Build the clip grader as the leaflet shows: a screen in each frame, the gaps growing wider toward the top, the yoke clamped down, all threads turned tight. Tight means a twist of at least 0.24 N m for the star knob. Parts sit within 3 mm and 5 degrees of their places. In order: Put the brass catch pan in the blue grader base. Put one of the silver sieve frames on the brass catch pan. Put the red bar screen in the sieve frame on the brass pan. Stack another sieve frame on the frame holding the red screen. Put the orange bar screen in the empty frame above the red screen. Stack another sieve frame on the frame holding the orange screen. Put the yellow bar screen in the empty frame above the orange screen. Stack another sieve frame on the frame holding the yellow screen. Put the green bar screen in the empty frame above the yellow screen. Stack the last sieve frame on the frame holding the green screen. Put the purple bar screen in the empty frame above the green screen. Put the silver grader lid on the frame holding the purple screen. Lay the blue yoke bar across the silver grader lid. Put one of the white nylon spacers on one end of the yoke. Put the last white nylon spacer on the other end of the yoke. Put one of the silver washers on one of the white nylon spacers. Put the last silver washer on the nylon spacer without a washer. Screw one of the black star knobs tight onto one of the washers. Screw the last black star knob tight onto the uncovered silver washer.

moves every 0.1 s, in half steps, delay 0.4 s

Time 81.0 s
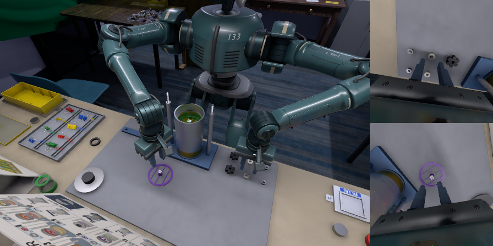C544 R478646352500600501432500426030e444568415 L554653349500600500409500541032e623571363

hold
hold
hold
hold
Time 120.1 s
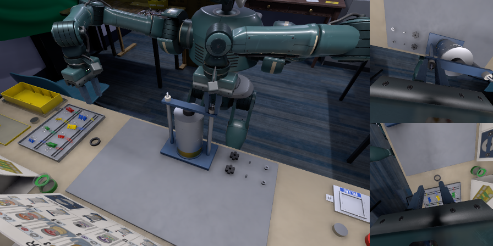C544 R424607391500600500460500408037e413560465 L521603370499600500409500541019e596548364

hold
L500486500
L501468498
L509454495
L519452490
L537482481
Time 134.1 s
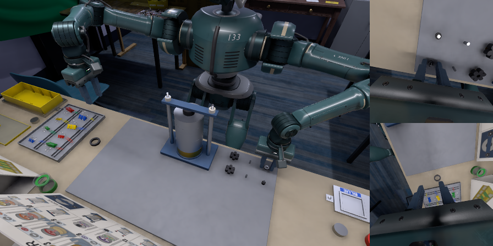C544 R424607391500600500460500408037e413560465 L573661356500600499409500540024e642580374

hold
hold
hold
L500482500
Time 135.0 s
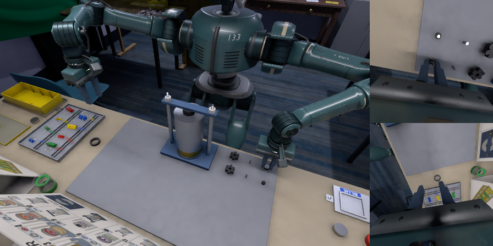C544 R424607391500600500460500408037e413560465 L573660356500600499409500540015e642580375

L465394492e474456484
L448400491e453450472
L432408488e440444466
L425416487e432444467
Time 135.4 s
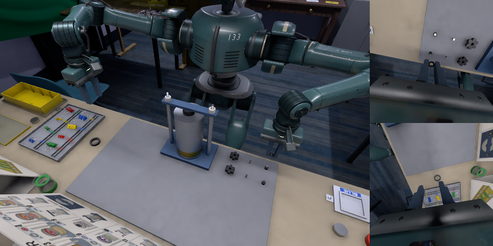C544 R424607391500600500460500408037e413560465 L572638356499600499409500540015e645575378

L422420485
L419422485
L417424494
L417426504
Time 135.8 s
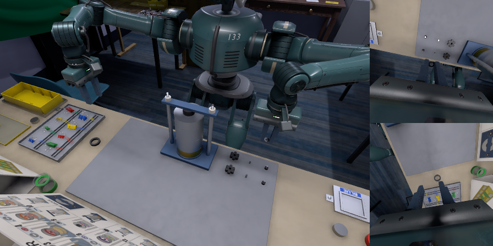C544 R424607391500600500460500408037e413560465 L560618354500600499409500540015e636565373

L416438526
L417454550e426456501
L427474572e437460507
L441488581
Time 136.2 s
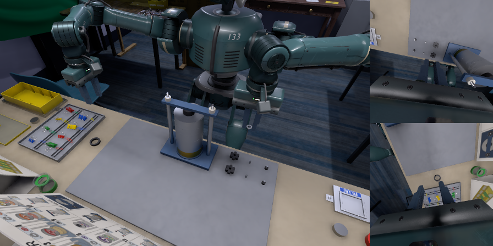C544 R424607391500600500460500408037e413560465 L543601352500600499409500540015e619554367

L458498566
L473500545
L488502521
L496500507
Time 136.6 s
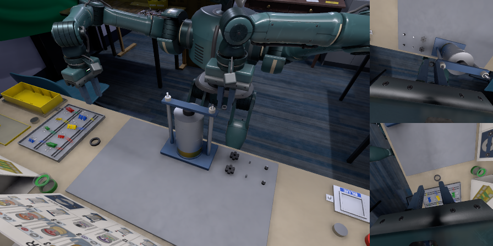C544 R424607391500600500460500408037e413560465 L528593362500600499409500540015e603545367

hold
hold
hold
hold
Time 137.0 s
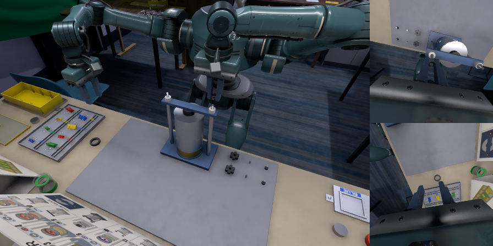C544 R424607391500600500460500408037e413560465 L521592373500600499409500541015e597542368

hold
L498506496
L498512490
L496516489
L496514489
L498512493
L500512497
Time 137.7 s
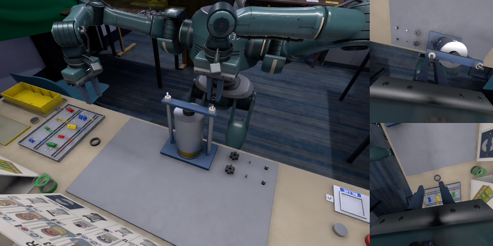C544 R424607391500600500460500408037e413560465 L521593372500600499409500541015e597542368

L500514500
L500514500
L500510500
L500508500
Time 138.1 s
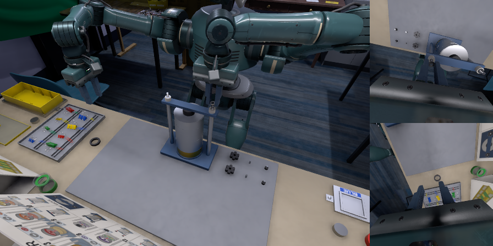C544 R424607391500600500460500408037e413560465 L521596370500600499409500541015e596544367

L500512500
L500514500
L500510500
hold
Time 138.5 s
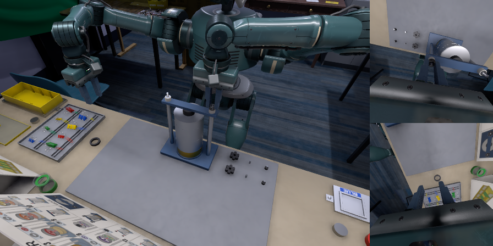C544 R424607391500600500460500408037e413560465 L521598370500600499409500541015e596545366

hold
L500502500500500500510
L500502500500500500509
hold
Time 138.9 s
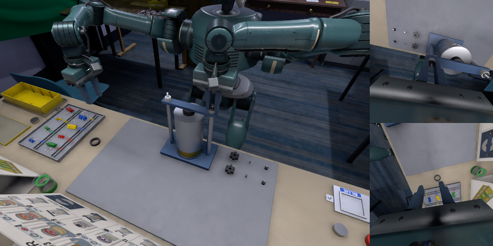C544 R424607391500600500460500408037e413560465 L521600370499600499409500541015e596545365

hold
hold
hold
L500484500
L504470498500500500522
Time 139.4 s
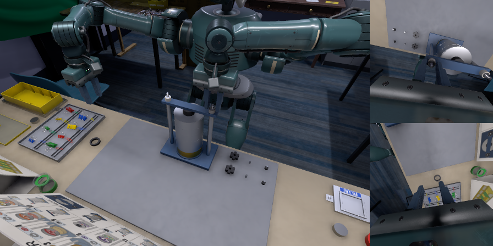C544 R424607391500600500460500408037e413560465 L521601370499600499409500541024e597546365

L516464493
L534474484
L557500472
L573528462e572526500
L578552459e577536501
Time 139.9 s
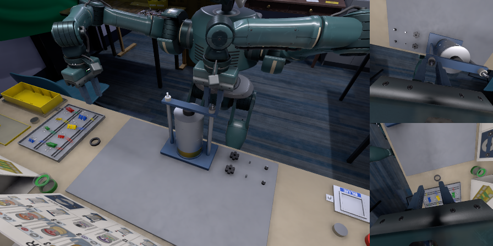C544 R424607391500600500460500408037e413560465 L521598370500600499409500540024e597545366

L573564462e571542502
L554580469e552546497
L536592475e532546493
L512600482e509542486
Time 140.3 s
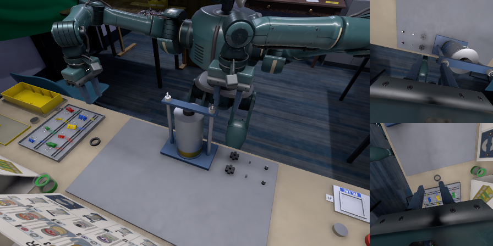C544 R424607391500600500460500408037e413560465 L532597364499600499409500541046e608547367

L496604489e491538482
L487604494e478534479
L483604496
L483602496
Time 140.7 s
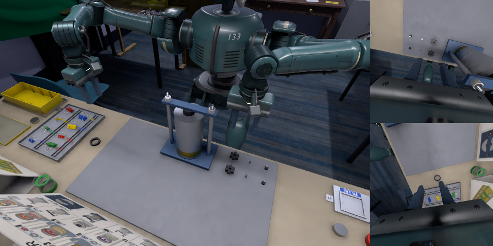C544 R424607391500600500460500408037e413560465 L544614357499600499409500540046e619557366

L485596496
L490572497
L496546499
L498522499
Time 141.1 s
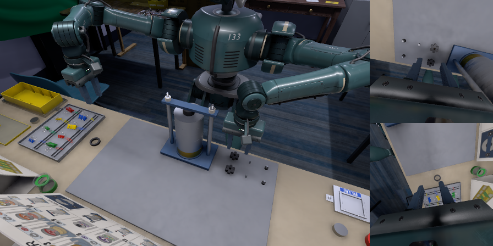C544 R424607391500600500460500408037e413560465 L542636355500600499409500541046e616565362

L500506500
hold
hold
hold
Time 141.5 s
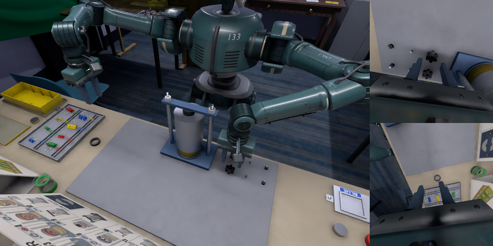C544 R424607391500600500460500408037e413560465 L540651355500600499409500541046e611572359

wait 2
L498510496
L496520492500500500495
L496530492
L498534496
L500530500
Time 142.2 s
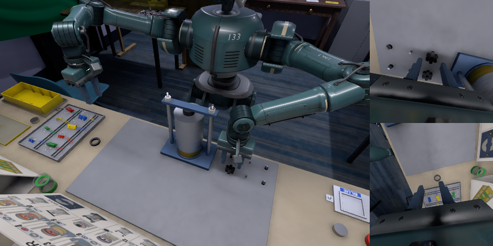C544 R424607391500600500460500408037e413560465 L540653355500600499409500541046e611572358

L500522500e494504498
hold
hold
hold
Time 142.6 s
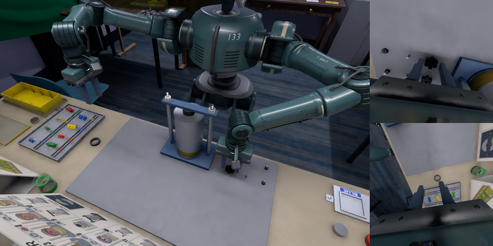C544 R424607391500600500460500408037e413560465 L539658353500600499409500540041e609575358

L500500500500500500460
hold
hold
hold
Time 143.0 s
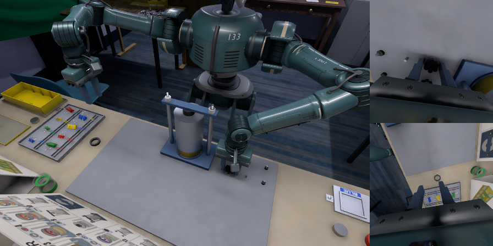C544 R424607391500600500460500408037e413560465 L539661353500600499409500541041e608576357

hold
hold
hold
hold
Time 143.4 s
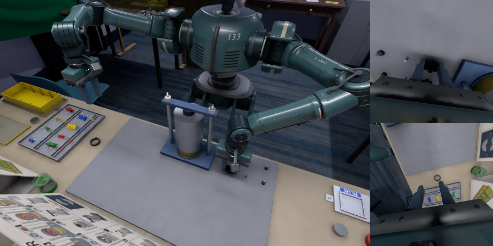C544 R424607391500600500460500408037e413560465 L539661353500600499409500541032e608576357

L500484500
L500466497
L497438485500492500500
L495418472500484500500
L494404464500480500500
L495400459500478500500
L493400458500476500500e497456510
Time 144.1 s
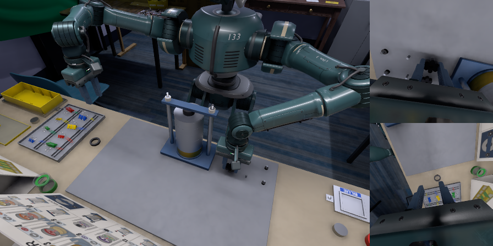C544 R424607391500600500460500408037e413560465 L539656353500600499408500540031e609574358

L491402461501476498500e487454510
L479400472501472498500
L466404490500470500500
L451418519498470499500
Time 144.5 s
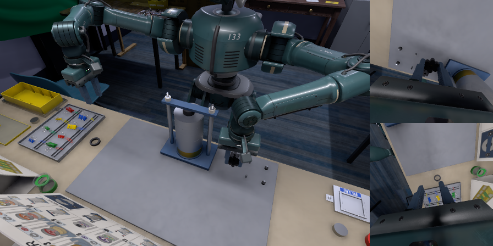C544 R424607391500600500460500408037e413560465 L538636345499600499403499526031e611567360

L436432543498470499500
L429452561500472500500
L427462569500474500500
L427468572500476500500
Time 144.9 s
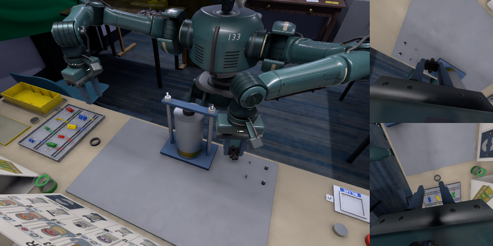C544 R424607391500600500460500408037e413560465 L533615341499600499400499505031e607558361

L427468572500476500500e435464519
L427470572502476501500e433464525
L426468574502474501500
L429468573500476500500
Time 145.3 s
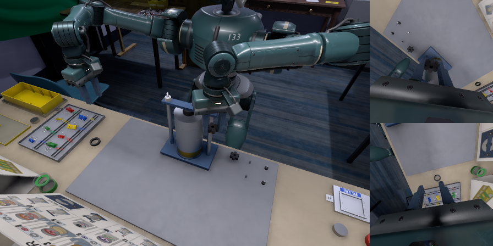C544 R424607391500600500460500408037e413560465 L518605354500600499401500485031e594550363

L427468572500476500500
L429468571499476502500
L432472566500478503500
L451478550502482501500
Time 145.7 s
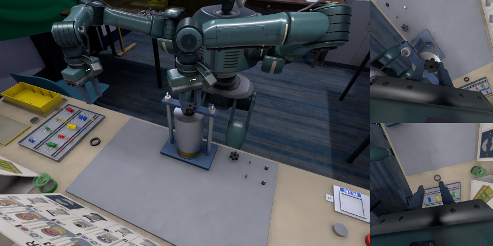C544 R424607391500600500460500408037e413560465 L504599368500600500405500469031e580542368

L469486531500488500500
L484494516
L495498506
hold
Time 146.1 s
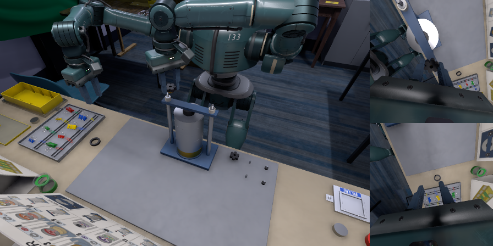C544 R424607391500600500460500408037e413560465 L488592385500600499412500452031e564537376

hold
hold
hold
hold
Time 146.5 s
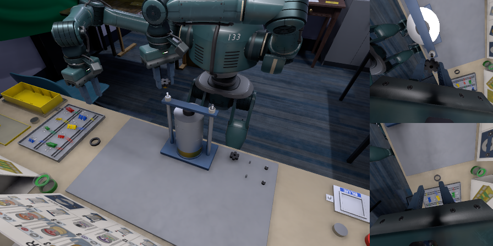C544 R424607391500600500460500408037e413560465 L485591388500600499414500448031e560536380

L502506494
L505512491
L506514489
L506514492
L504514495
L501514498
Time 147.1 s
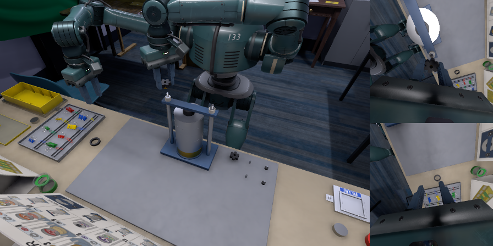C544 R424607391500600500460500408037e413560465 L485591387500600499414500448031e560537379

L500518500
L500522500
L500516500
L500506500
